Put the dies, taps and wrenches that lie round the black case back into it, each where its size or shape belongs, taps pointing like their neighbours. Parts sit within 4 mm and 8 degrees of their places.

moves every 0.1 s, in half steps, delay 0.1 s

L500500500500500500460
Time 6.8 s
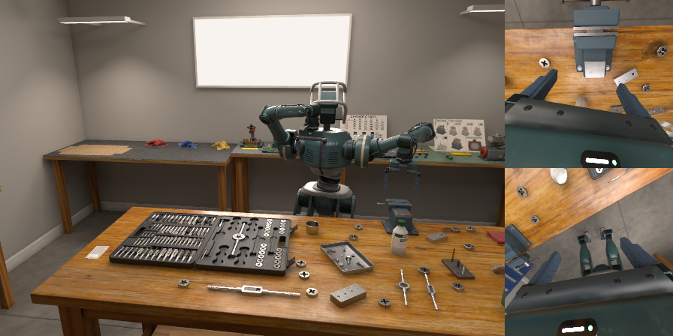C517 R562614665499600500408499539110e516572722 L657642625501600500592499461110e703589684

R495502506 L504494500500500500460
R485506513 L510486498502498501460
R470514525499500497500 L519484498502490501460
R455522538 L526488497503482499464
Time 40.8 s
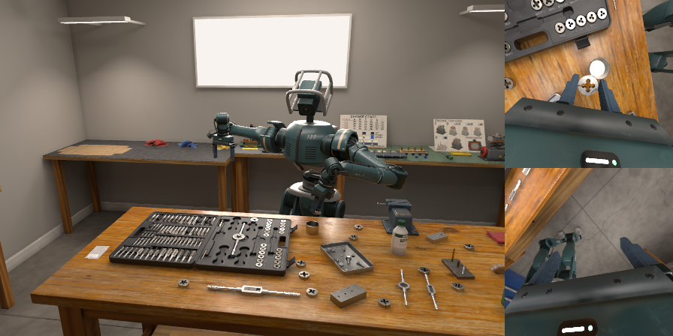C517 R455632723500600500420500560110e455603793 L555657608477595522567499574037e638624611

L391500513499530502500
L392498511499530502500
L394498512500530500500
L393500514500530500500
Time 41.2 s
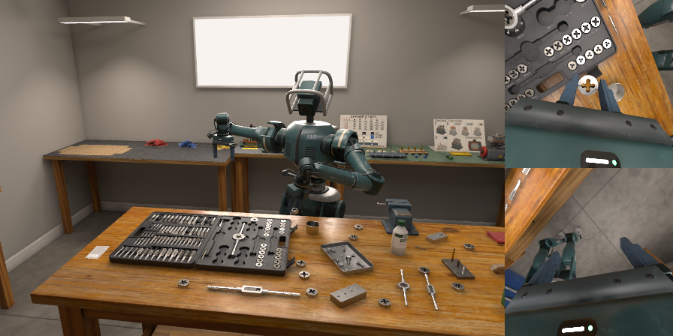C517 R455632723500600500420500560110e455603793 L534657610481595526581500559037e619627607

L393500514499528502500
L391500513499528502500
L393502514499528502500
L397510514499528502500
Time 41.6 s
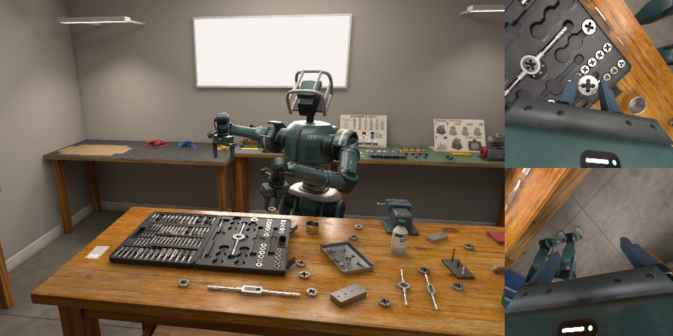C517 R455632723500600500420500560110e455603793 L510657613488595530592499540037e592625609

L408524510499526502500
L422540509499524502500
L451552505499520502500
L478560500499518502500
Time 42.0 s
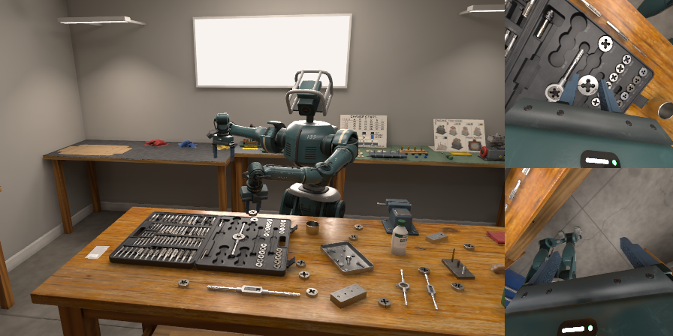C517 R455632723500600500420500560110e455603793 L492664616494594532598499521037e568621619

L495558497499514502500
L501548498499510502500
L501534498
L500524500500502500500
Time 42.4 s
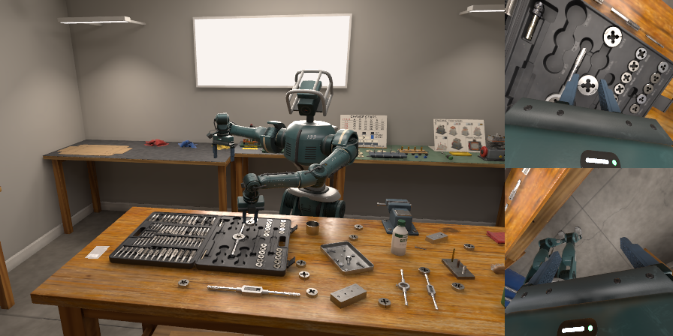C517 R455632723500600500420500560110e455603793 L491675616496595532599500511037e563624624

L500514500
hold
hold
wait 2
L503508499
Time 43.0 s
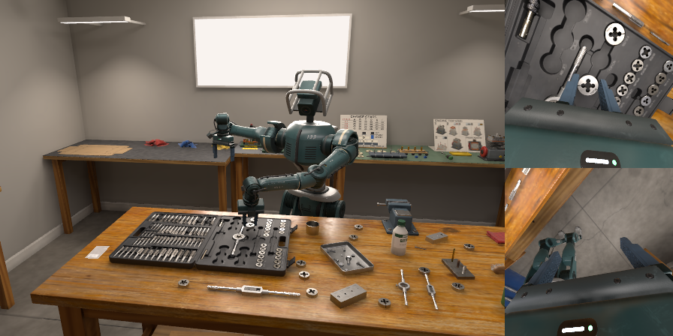C517 R455632723500600500420500560110e455603793 L491678616497595532599500511037e562625625

L506516501
L505518503e507504495
L502514501
hold
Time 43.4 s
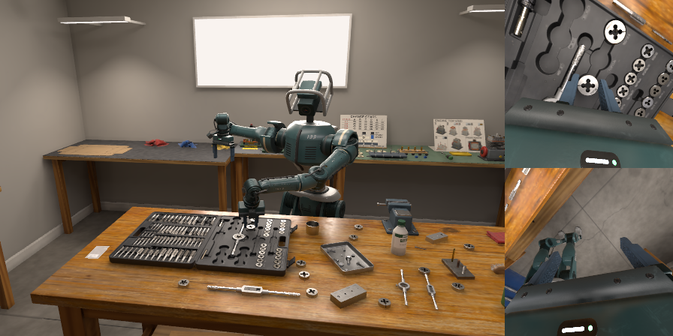C517 R455632723500600500420500560110e455603793 L491681616497595532599500511037e564626624

L500504500
hold
L500500500
hold
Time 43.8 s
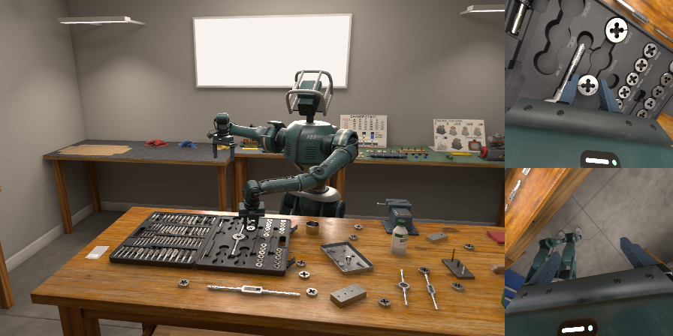C517 R455632723500600500420500560110e455603793 L491682616497595533599500511037e564626625

L500500500
L500502500500500500510
L500502500500500500508
hold
hold
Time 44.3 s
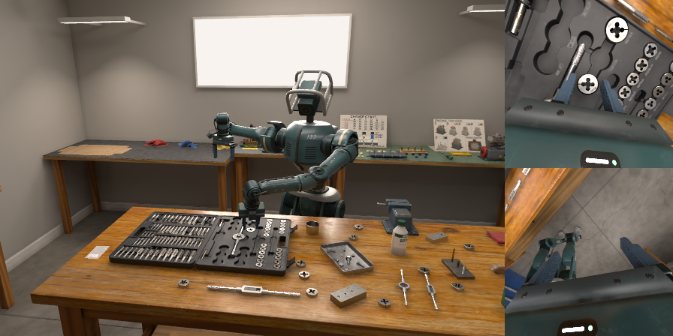C517 R455632723500600500420500560110e455603793 L491682616496595532599500511045e563626625

L500498500
L500486500
L500466500500496500509
L500444500500488500500
L500424500502482501500
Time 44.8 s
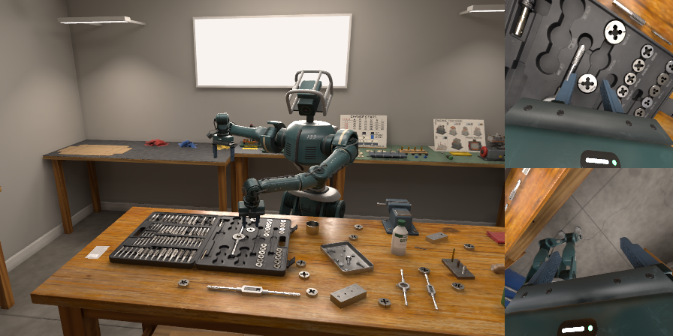C517 R455632723501600500420500560110e455603793 L491679616496595532599500512050e564625624

L502406501502476501500
L506396501503470499500
L531406495504466500500
L561426490504466502500e580490450
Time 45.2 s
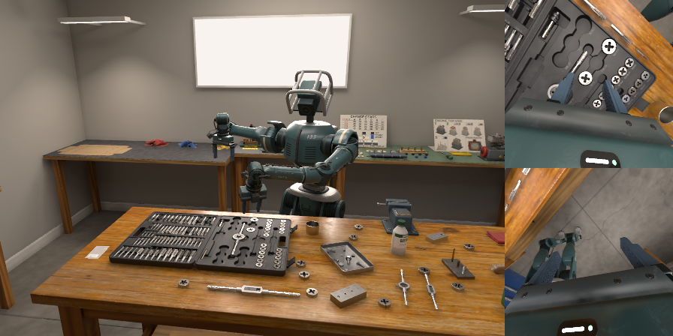C517 R455632723501600500420500560110e455603793 L492659616490594532596500530054e568619619

L589456486504468502500
L602478483504468500500
L607494481504468500500
L609502482504468500500
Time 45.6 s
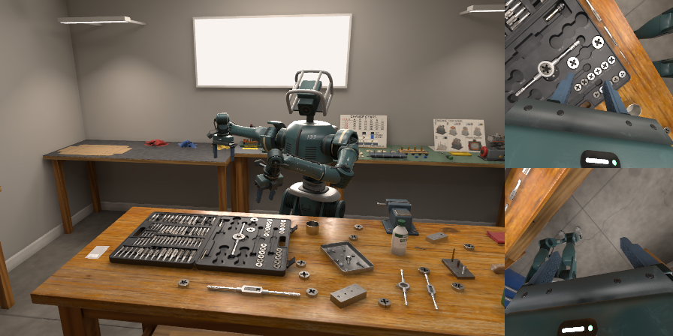C517 R455632723501600500420501560110e455603793 L509648613481593530585501553054e589620609

L611504483504468500500
L609502482502468501500
L608502480502466501500
L610502481504466502500
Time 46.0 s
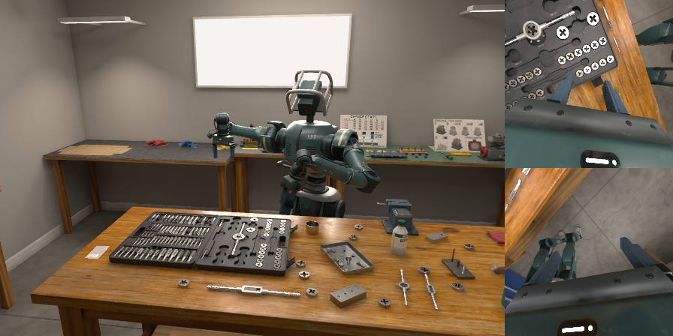C517 R455632723501600500420501560110e455603793 L533647609473593525569501572054e616625607

L609502482504468502500
L607502481502468501500
L607500481502468501500
L610500481502468501500
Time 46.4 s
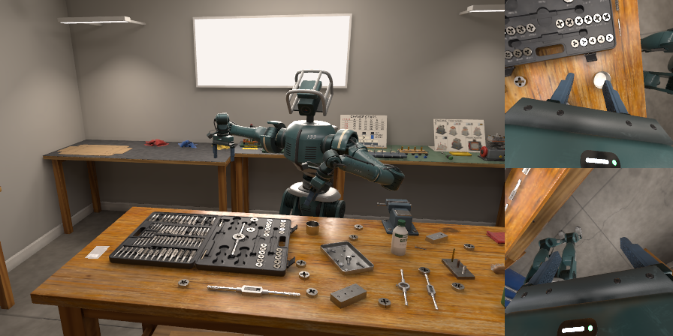C517 R455632723501600500420501560110e455603793 L559648605465592518546501589054e650621616

L610500481501468503500
L610500481501466503500
L610500481501466503500
L610498481501466503500e569410596
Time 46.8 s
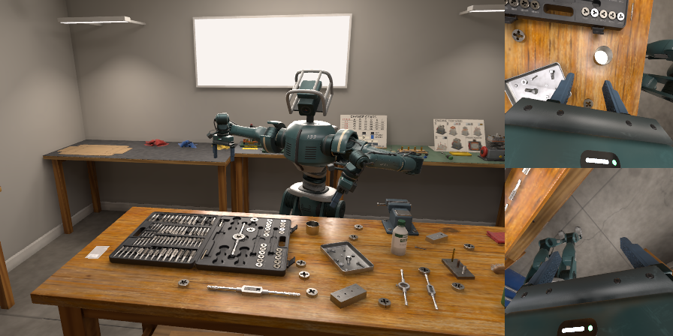C517 R455632723501600500420501560110e455603793 L580648601460591510526500597054e669609629

L610498481501466503500
L611500479501466503500
L613502480500466500500
L613500480499466502500
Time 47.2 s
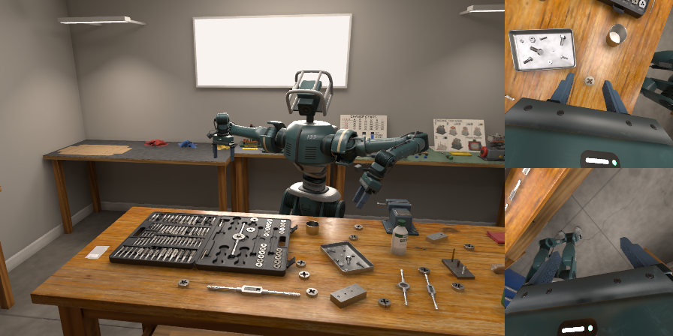C517 R455632723501600500420501560110e455603793 L604648597457590500501500600054e681591650

L613500480499466502500
L613500480499466502500
L610500481501468503500
L610500481501468503500
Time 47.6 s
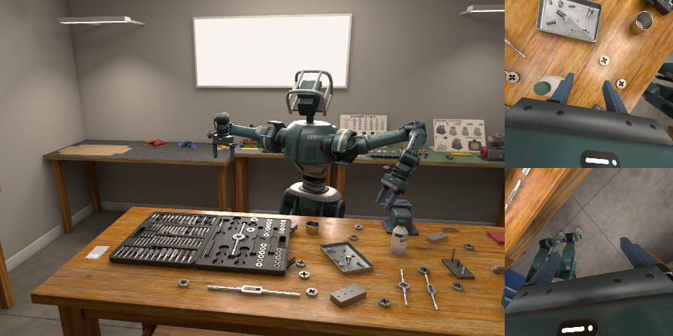C517 R455632723501600500420501560110e455603793 L629648593457589488475500597054e684584666

L612502481499466502500e506502537
L612502481499466502500e506506532
L612500481500466500500
L612500481500466500500
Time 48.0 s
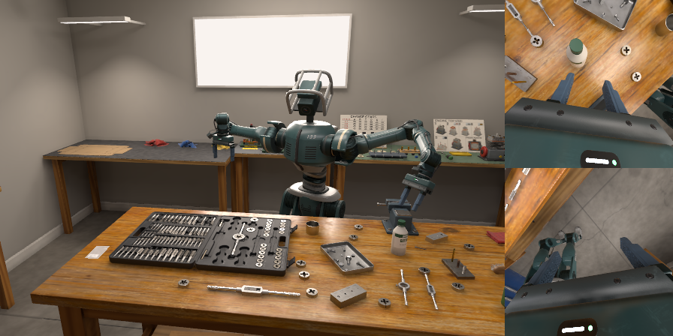C517 R455632723501600500420501560110e455603793 L653648589459588478452500588054e686584675

L613500480497466501500
L614500480497464501500
L614500480497464501500
L613502480497466501500
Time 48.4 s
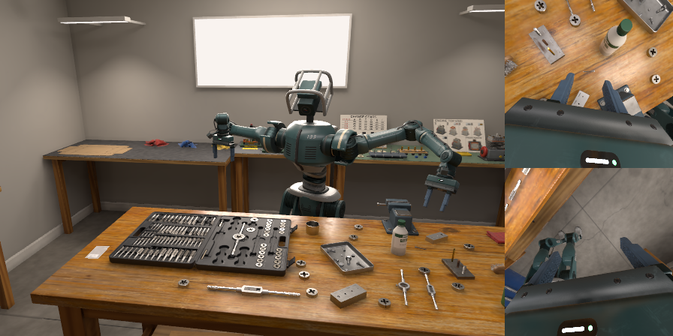C517 R455632723501600500420501560110e455603793 L678647585465588467431500572054e686585677

L613504480497466501500
L613508480498466499500
L605524482498466499500
L593544483497464501500
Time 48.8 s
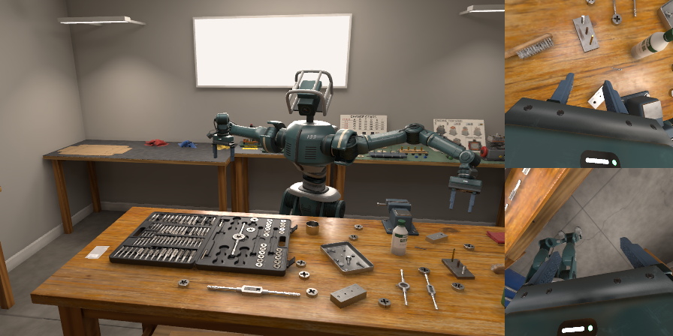C517 R455632723501600500420501560110e455603793 L703648581474587457414500552054e687589673

L559568489497466501500
L527586495498470499500
L505584498498476499500
L501572498498480499500
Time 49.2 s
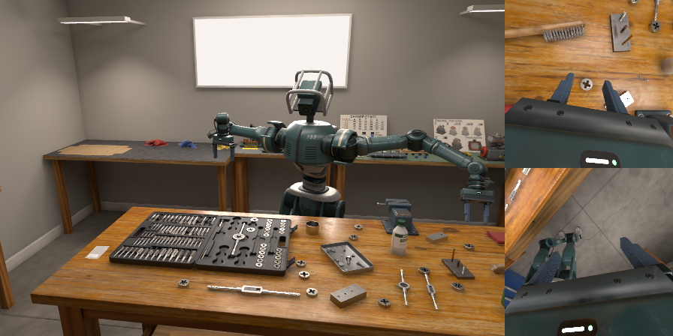C517 R455632723501600500420501560110e455603793 L716662579485586451404500529054e687595669

L498560499500484500500
L498548499500488500500
L498536499500492500500
L499524502
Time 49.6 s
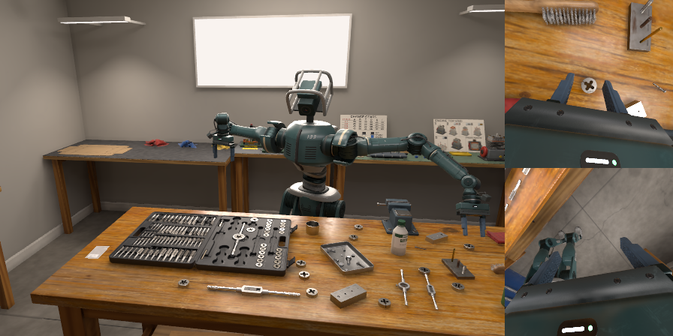C517 R455632723501600500420500560110e455603793 L716675579491585448401500517054e688599668

L499512502
L500504500
hold
hold
